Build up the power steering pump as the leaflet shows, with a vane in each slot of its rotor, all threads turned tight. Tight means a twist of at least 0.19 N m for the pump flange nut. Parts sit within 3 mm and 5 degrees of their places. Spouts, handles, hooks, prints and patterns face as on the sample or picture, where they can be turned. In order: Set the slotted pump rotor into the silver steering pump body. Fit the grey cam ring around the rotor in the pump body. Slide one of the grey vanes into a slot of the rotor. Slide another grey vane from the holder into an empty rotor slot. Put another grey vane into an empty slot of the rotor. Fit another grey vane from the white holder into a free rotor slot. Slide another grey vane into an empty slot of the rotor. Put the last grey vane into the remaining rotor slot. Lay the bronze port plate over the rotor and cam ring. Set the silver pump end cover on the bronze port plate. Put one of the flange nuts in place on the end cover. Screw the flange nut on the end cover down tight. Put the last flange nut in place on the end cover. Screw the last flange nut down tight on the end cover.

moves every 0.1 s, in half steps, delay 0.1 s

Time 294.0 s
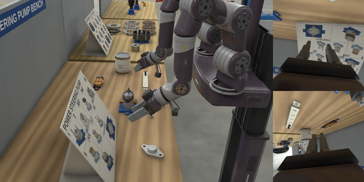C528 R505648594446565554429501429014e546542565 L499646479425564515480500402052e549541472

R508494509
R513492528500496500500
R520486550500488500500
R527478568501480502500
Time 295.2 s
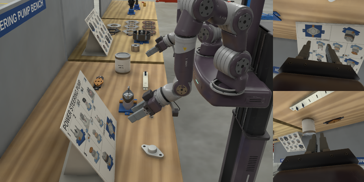C528 R522641632425563521473500404014e568535612 L499646478425564515480500402052e549541472

R525582547501468502500
R519586533501474502500
R508580519500486500500
R498568510
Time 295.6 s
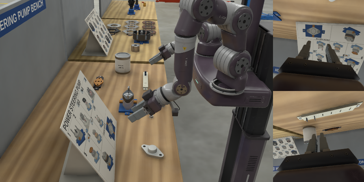C528 R526660642421561504495500400014e573553636 L499646479425564515480500402052e549541472

R493546503502500499500
R493526501
R496512498
hold
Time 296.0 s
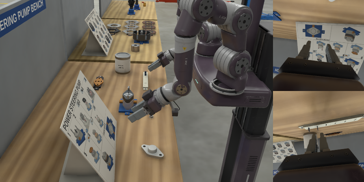C528 R525669643421561503496500400014e571564641 L499646479425564515480500402052e549541472

R502496499500500500500
hold
R502498499
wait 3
R500498497
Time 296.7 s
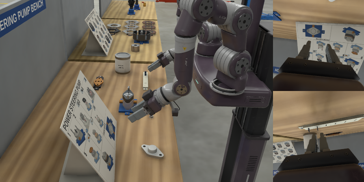C528 R524669643421562504496500400014e571565641 L499646479425564515480500402052e549541472

hold
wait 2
R497504500
R490510500
R479518499
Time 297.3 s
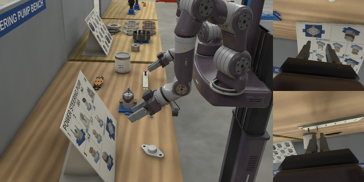C528 R524670643421561504496500400014e570565641 L499646479425564515480500402052e549541472

R472522500
R477518501
R487510500
R496504498
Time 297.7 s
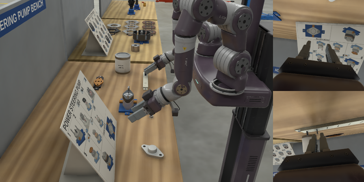C528 R519674643421562503496500400014e565569641 L499646479425564515480500402052e549541472

hold
hold
R502498499500500500486
hold
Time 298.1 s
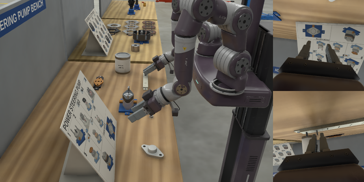C528 R518675643421562503496500400014e564570641 L499646479425564515480500402052e549541472

hold
hold
hold
hold
R502486499
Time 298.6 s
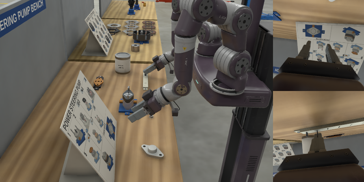C528 R518675643421562503496500400001e564570641 L499646479425564515480500402052e549541472

R499472493500498500500
R492468465500492500500
R481468433500484500500
R474468408500466500500
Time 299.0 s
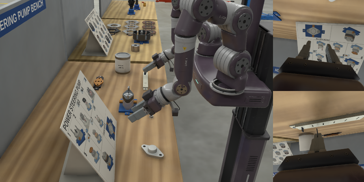C528 R516670638421562500500500400001e564566639 L499646479425564515480500402052e549541472

R471468395498450501500
R470468390498442501500
R473468391498440501500
R476468391498440501500
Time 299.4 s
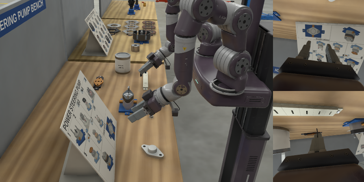C528 R510663616427562472536500407001e556559631 L499646479425564515480500402052e549541472

R477466390500440500500
R478468391500440500500
R478468391498440501500
R480468393498440501500
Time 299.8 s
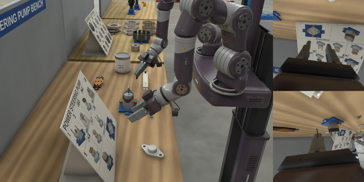C528 R504656592446562443572500431001e547553620 L499646479425564515480500402052e549541472

R483468393498440501500
R481470394498440501500
R481474394498440501500
R479482396498446501500
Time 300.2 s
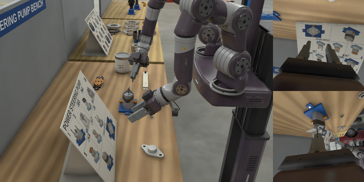C528 R499650569476562425595500469001e538550607 L499646479425564515480500402052e549540472

R480492400500454500500
R484512420500472500500
R487530446498488501500
R493532475
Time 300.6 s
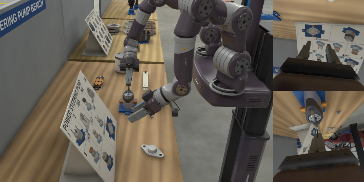C528 R495651550498562422600500497001e530553593 L499646478425564515480500402052e549540472

R498526494
R501514502
hold
hold
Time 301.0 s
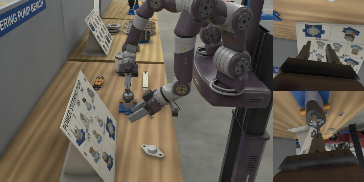C528 R494656548498562421600500498001e526558591 L499646479425564515480500402052e549540472

hold
R503502503
R504506505500498500500
R507508505
R507508505500498500500
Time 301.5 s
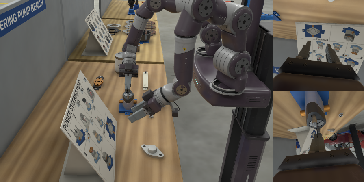C528 R495657549498562421600500498001e526559592 L499646478425564515480500402052e549540472

R505508503
R504510502
R503510500
R501510502
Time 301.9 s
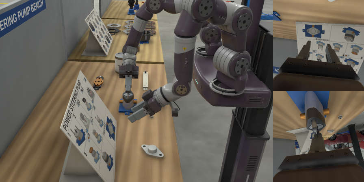C528 R495660549499562421600500499001e525562592 L499646478425564515480500402052e549540472

R501510502
R503510500
R503508500
R501504502
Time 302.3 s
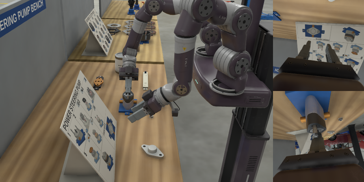C528 R495662549499562421600500499001e524563592 L499646478425564515480500402052e549540472

hold
hold
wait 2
R503498500500500500513
hold
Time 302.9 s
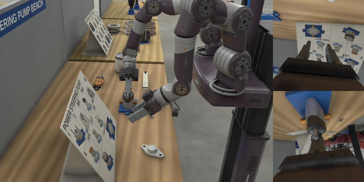C528 R495662549499562421600500499001e524564592 L499646478425564515480500402052e549540472

hold
hold
R503494500
R501482502
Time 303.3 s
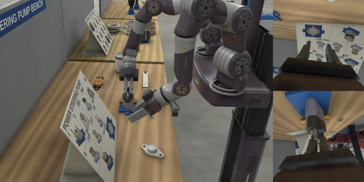C528 R495662549499562421600500499014e524564592 L499646478425564515480500402052e549540472

R507468515500502500500
R514458540503508500500
R519454565504520499500
R521456583504536499500
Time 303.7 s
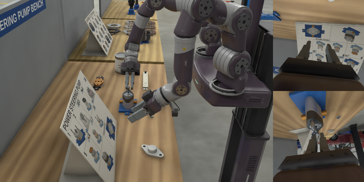C528 R497655555495563422600500494014e528558595 L499646478425564515480500402052e549540472

R523464595507546499500
R524478602509552498500
R525494603509552495500
R525506603508552494500
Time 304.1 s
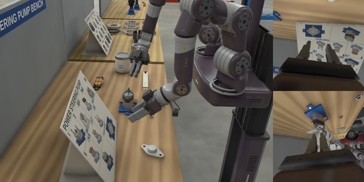C528 R502649576469567432591500459014e540546605 L499646479425564515480500402052e549541472

R526514605508554494500
R529518605508552494500
R529518605508552494500
R530518607506554492500
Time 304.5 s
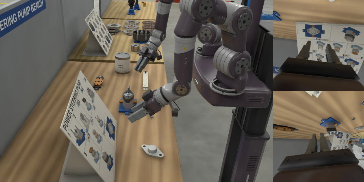C528 R507652599449571452568500427014e550544616 L499646479425564515480500402052e549541472

R530518607506554492500
R532518606505554491500
R533518607505554491500
R533518607505554491500
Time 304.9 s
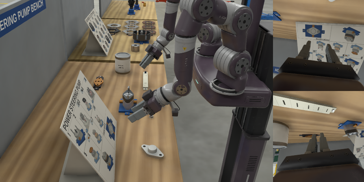C528 R515656625439577481529499404014e560545625 L499646479425564515480500402052e549541472

R535516606502550490500
R535516606502544490500
R529524593502532493500
R517536566502518496500
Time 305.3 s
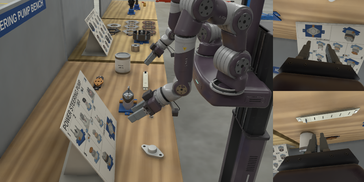C528 R521660645440580499501499400014e564546630 L499646479425564515480500402052e549541472

R506538539
R500532518
R498522504
hold
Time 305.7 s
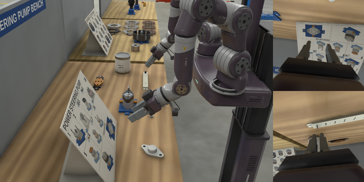C528 R521668652441581502496500400014e564553636 L499646479425564515480500402052e549541472

hold
hold
hold
R497506500
R493514501
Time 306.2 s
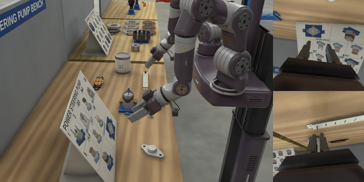C528 R521668652441581502496500400014e564554637 L499646479425564515480500402052e549541472

R487524500
R482528500
R484522500
R492514499
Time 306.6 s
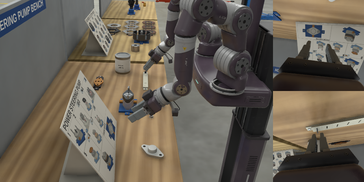C528 R518674652441581502496500400014e561559638 L499646479425564515480500402052e549541472

R497506500
R500500497
hold
R502496499500498500486
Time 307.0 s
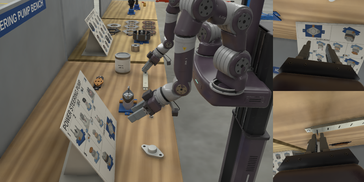C528 R517676652441581502496500400014e559561638 L499646479425564515480500402052e549541472

hold
hold
hold
hold
